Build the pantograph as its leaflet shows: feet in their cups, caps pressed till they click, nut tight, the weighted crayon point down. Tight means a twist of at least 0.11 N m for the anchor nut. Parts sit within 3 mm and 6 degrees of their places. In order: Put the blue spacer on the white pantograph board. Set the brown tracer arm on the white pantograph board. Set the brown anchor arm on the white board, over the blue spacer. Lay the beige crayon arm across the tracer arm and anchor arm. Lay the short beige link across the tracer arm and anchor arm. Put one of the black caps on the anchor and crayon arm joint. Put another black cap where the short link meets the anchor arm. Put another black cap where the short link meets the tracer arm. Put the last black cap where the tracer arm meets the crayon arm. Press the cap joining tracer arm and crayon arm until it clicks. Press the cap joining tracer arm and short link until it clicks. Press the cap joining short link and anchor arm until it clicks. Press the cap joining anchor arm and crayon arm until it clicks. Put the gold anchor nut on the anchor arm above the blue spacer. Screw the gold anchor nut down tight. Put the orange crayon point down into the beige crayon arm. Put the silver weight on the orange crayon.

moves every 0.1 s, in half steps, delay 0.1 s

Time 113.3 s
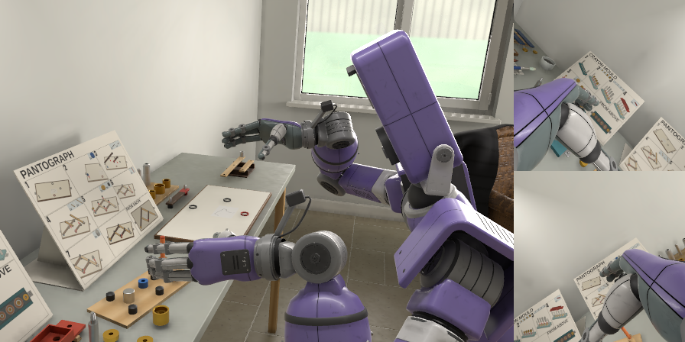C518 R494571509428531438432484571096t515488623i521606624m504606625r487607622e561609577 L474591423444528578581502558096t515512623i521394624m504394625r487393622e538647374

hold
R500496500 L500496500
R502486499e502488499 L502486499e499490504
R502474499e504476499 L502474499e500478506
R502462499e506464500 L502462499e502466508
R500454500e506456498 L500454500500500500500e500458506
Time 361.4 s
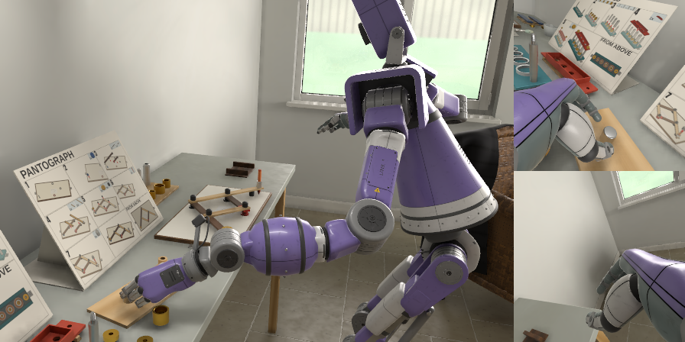C518 R566608722419558512515500599019t515523624i515571626m507544574r490540566e673574671 L439644474442564550565500576023t515479624i515426626m506457574r490460566e557605479

L482520514
L490512508
hold
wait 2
Lt500494500i500506500
hold
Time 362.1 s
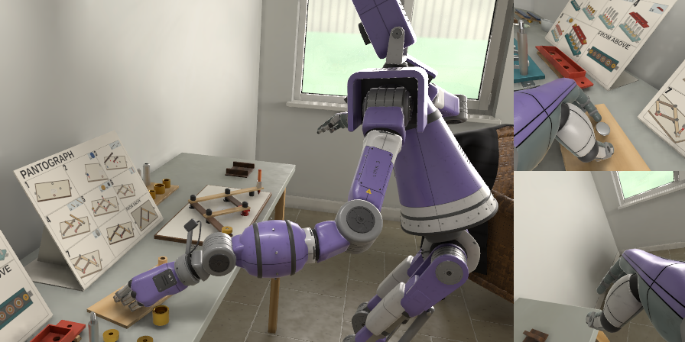C518 R566608722419558512515500599019t515523624i515571626m507544574r490540566e673574671 L437647476442564550565500576023t515479624i515426626m506457574r490460566e554606481

Li500507500
Lt499495500i500507500
Lt500496500i501507500
Lt500496500i501507500
Lt500498499i500505499
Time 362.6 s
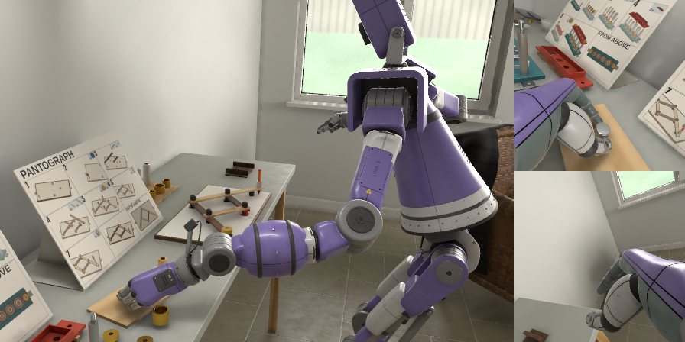C518 R566608722419558512515500599019t515523624i515571626m507544574r490540566e673574671 L437647476442564550565500576011t515472625i515436626m506457574r490460566e554606481

Lt501492498i501509497m500500498r500500499
Lt501486496i502513495m500500497r500500497
Lt501484495i502514495m500500497
Lt501484495m500500497r500500497
Li502514496m500500497r500500497
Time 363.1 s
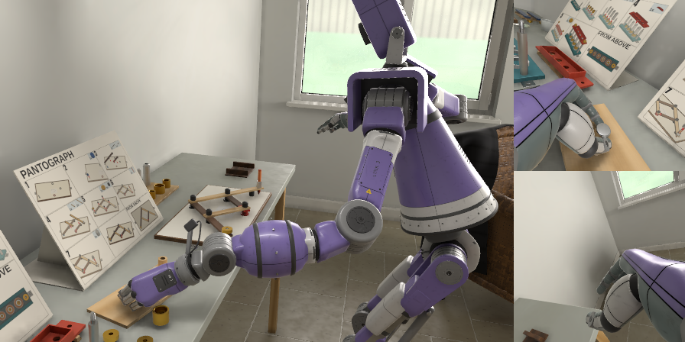C518 R566608722419558512515500599019t515523624i515571626m507544574r490540566e673574671 L437647476442564550565500576009t515471624i515438625m507457571r490460563e554606481

L501484502m500500497
L502460506t502485496m500500497r500499497
L508444525500508500500
L520444554500518500500i503515495m500500497r500499497
L528452579500528500500e527480472
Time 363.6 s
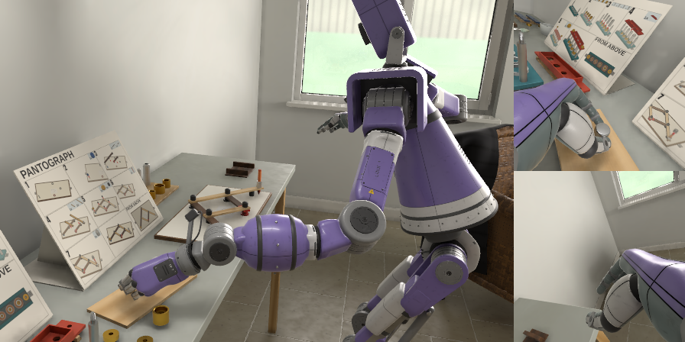C518 R566608722419558512515500599019t515523624i515571626m507544574r490540566e673574671 L438639480444564552568500574009t515470624i515437626m507456567r490459559e558605479

L532462593500532500500m500500497r500499498e523478474
L532470599500532500500e518480477
L533474601500532500500e511484484
L533474601500532500500m500499499r500499499
L533472601500534500500
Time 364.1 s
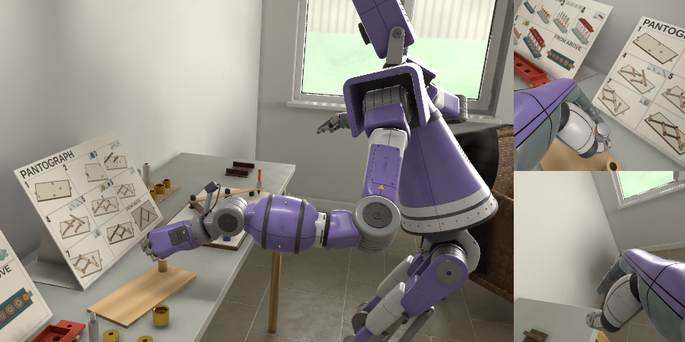C518 R566608722419558512515500599019t515523624i515571626m507544574r490540566e673574671 L447629505460564565585500553009t515471624i516438626m507456564r490458556e562601474

L534478598502532499500
L532478599502532499500
L534480603500532500500
L533482601500532500500
L534484603500534500500
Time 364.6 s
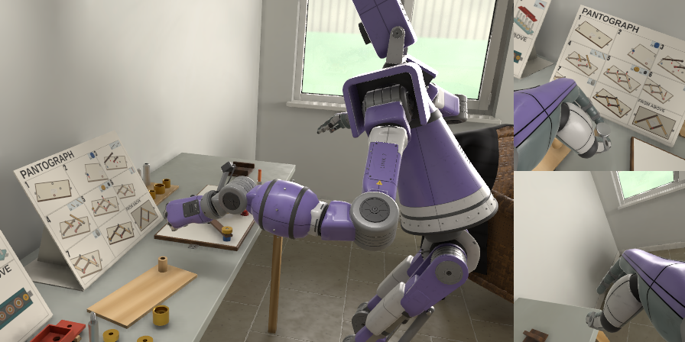C518 R566608722419558512515500599019t515523624i515571626m507544574r490540566e673574671 L457624532480565574596500526009t515471624i516438626m507455563r490457555e559598473

L533484601500532500500
L534484603500532500500
L534484603502532499500
L531484601502532499500
L532484603500532500500
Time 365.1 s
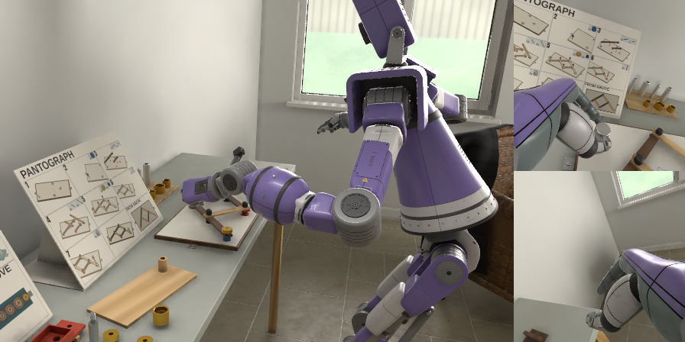C518 R566608722419558512515500599019t515523624i515571626m507544574r490540566e673574671 L467620558502564576600500498009t515471624i516438626m507455563r490457555e549598477

L534486603500532500500
L534486605500532500500t503485496i501515495
L532486605500530500500
L532486603500530500500
L534488605502532499500
